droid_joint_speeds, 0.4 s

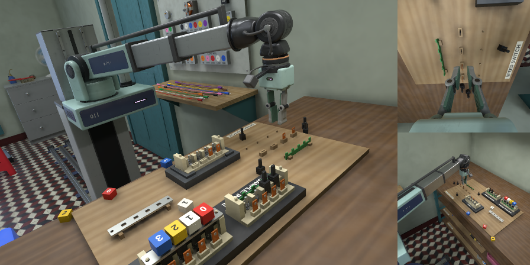R joints -17 95 160 160 0 -95 107, 793 226 92, 0 0 -100, -100 0 0, 16. Torso joints 569. Base. Camera 1196 -319 352, -76 53 -38, 62 77 -15

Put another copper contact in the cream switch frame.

[-0.02, -0.04, 0.005, 0.005, 0.00, 0.04, 0.02, 0.84, 0.000, 0.000, 0.000, 0.000]
